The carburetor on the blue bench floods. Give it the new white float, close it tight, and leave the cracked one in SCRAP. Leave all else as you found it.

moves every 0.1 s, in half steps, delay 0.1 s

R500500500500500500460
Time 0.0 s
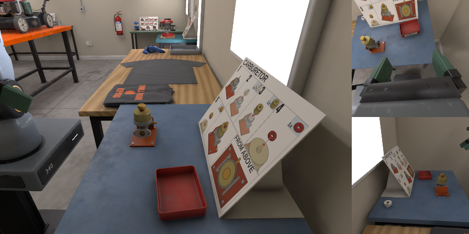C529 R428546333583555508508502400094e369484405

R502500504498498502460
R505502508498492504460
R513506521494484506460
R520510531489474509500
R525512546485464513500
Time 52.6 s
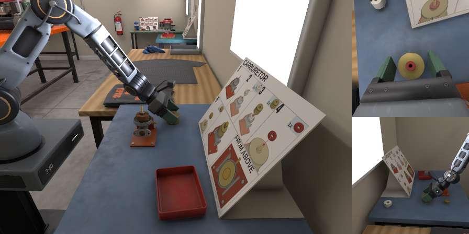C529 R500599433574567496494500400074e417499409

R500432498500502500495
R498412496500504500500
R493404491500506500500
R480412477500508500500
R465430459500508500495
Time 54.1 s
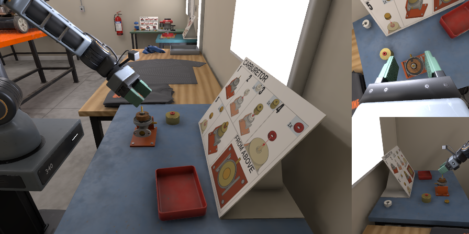C529 R475570405573567484478500402061e379482387

hold
hold
hold
hold
R500508500500500500497
R500518500
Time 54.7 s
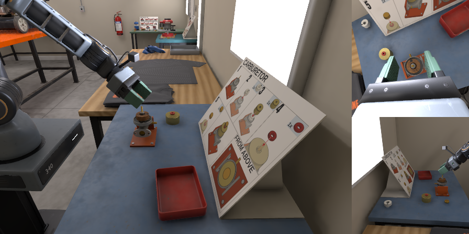C529 R475570405572567484478500403061e380482387

R500532500
R500544500
R500546500
R498540500
R498526500
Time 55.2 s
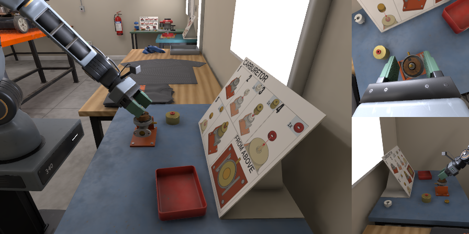C529 R475580405572567483478500403058e388483391

R500516500
hold
R500502500
hold
R500500500500500500496
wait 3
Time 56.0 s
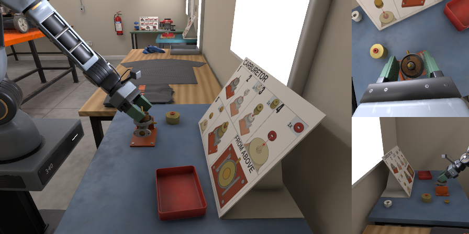C529 R475582405573567483478500403058e390483392

hold
R500500500500500500496
hold
R500500500500500500496
hold
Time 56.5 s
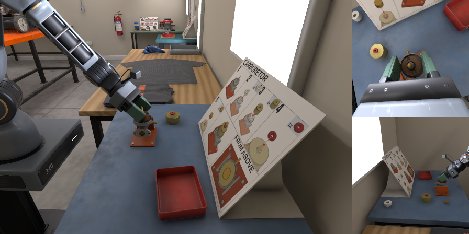C529 R475582405573567483478500403046e390483392

R500500500500500500496
hold
R500500500500500500496
hold
R500500500500500502496
hold
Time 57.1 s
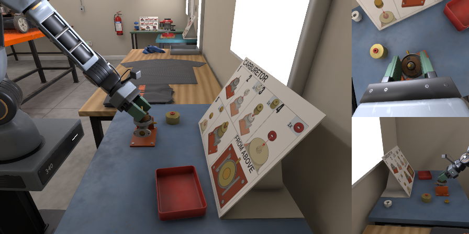C529 R475582405573567483478500403043e390483392

R500500500500500500500
hold
hold
R500496500
R500490500
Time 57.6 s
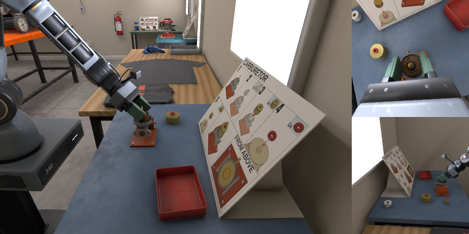C529 R475582405572567483478500403043e389483391

R500478500
R500464500
R500446498
R500434498500498498500
R502426498502494496500
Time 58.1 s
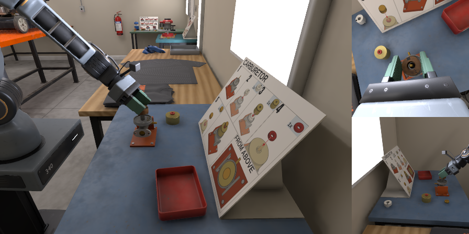C529 R475573405572567484478500402043e380482388

R504426494502490494500
R511442479502488494500
R517468459500486498500
R526502436500488504500
R534528420497492508500
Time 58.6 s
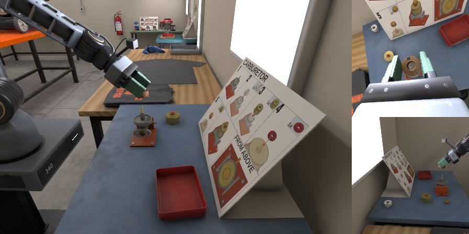C529 R478560399575565492488502401043e372481384

R536542410497494508500
R536546408497494508500
R536548408497494508500
R538550408500492506500
R537550406500490502500
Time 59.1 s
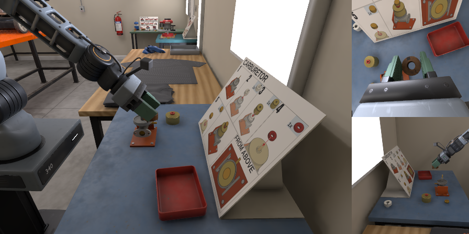C529 R488571376571571496494501400043e389483383

R537548406500490496500
R538546408500490494500
R540546411501488492500
R536542418499488490500
R529536430497490490500
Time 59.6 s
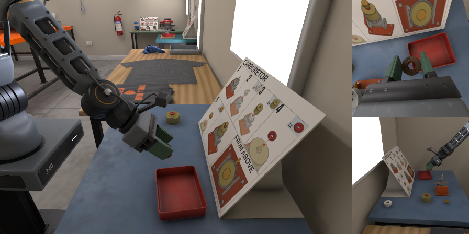C529 R498584352574567505505502400043e407490370

R521526451499492492500
R514516469498496494500
R505508486498498496500
R500502496
hold
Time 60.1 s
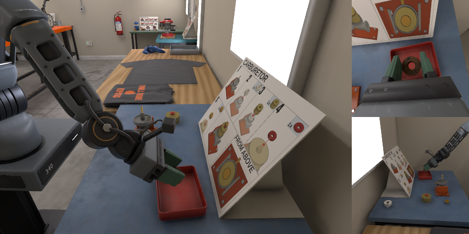C529 R502588342577563508510499401043e412494364

hold
R502504500
R502510500
R500522498
R498530498
R500538498
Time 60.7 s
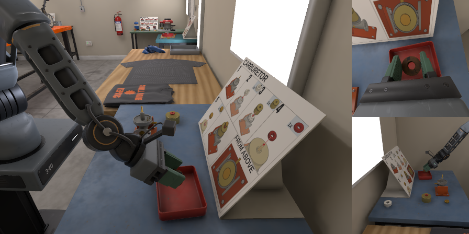C529 R502592342577563508510500401043e415496363

R500538498
R500532498
R500522500
R500514500
R500508500
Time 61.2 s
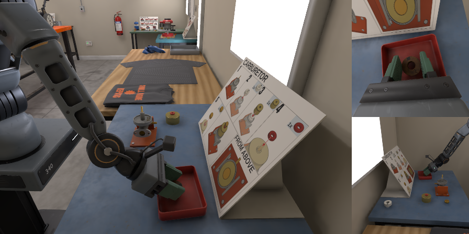C529 R502599342577563508510500401043e419500361

hold
hold
R500500500
hold
hold
hold
R500500500500500500513
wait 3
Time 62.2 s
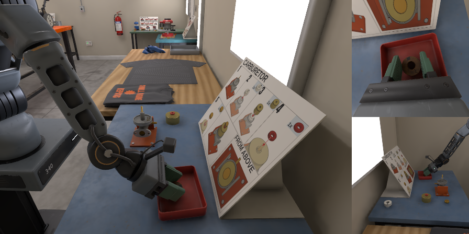C529 R502600342577563508510500401050e419500361

hold
hold
R500496500
R500490500
R498476502
R498456504
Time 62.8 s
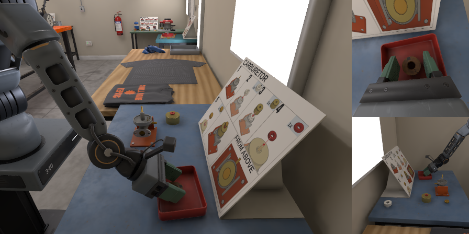C529 R502598342577563508510500401056e417499362

R497438514498500500503
R496426530496502500500
R495426550494502500500
R495438574494498500500
R496454590496496500500
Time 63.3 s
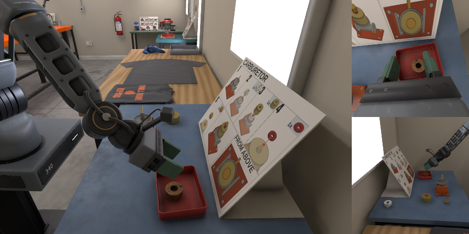C529 R501581349578563505509496400059e406489372

R495466600496494502500
R497474606496490504500
R501482608498488504500
R505488609498488504500
R506494611498490504500
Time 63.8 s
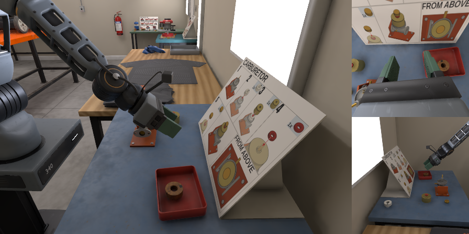C529 R501574377576565508517493402059e399486382

R508496611498490504500
R512500611500488506500
R517502609500488506500
R519504608498490504500
R523506606498492504500
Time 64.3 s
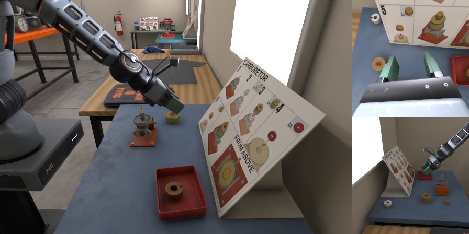C529 R504573406572568514526492404059e402487390

R529506606500494504500
R537508603500496504500
R543512597
R552514592502500502500
R560518582502504500500
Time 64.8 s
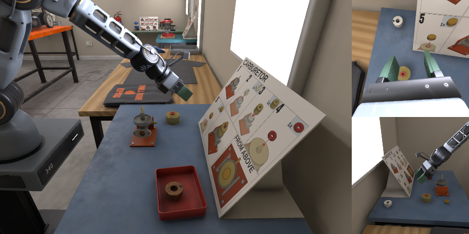C529 R513576433569571515530491405059e414494401

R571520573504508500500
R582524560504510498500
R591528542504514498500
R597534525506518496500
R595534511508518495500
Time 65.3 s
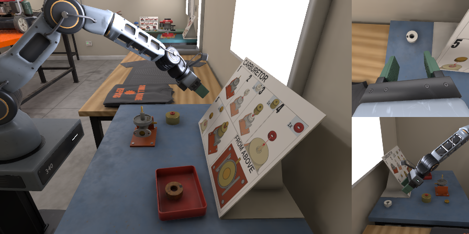C529 R533583450570571511521494402059e431513412

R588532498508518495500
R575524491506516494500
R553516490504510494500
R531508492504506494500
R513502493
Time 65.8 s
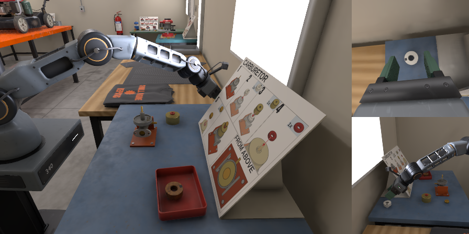C529 R551590450573568506508499400059e441531414

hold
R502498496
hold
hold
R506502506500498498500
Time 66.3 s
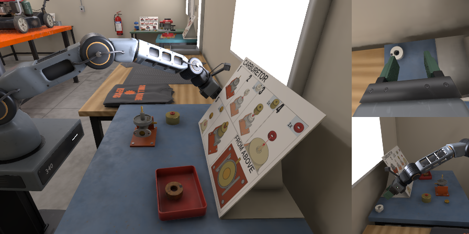C529 R552590449574567506507500400059e441532414

R511502515500496494500
R522504528501492486500
R531504538501488480500
R535508547504484476500
R535506547504484474500
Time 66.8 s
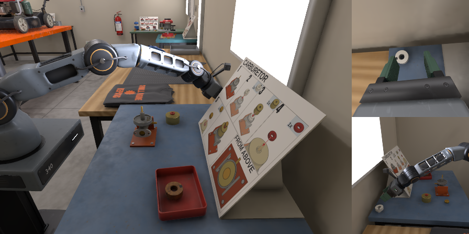C529 R558591456580558512514500401059e443541416

R526504534503488480500
R517502521503492486500
R507498511
hold
hold
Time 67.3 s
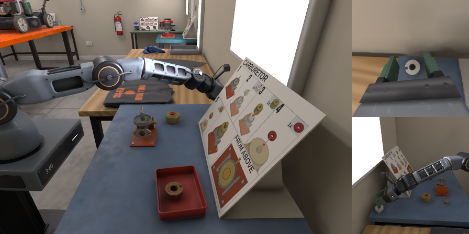C529 R562591462586547519522500402059e444550417

hold
R502506500
R502514500
R502524500
R502526502
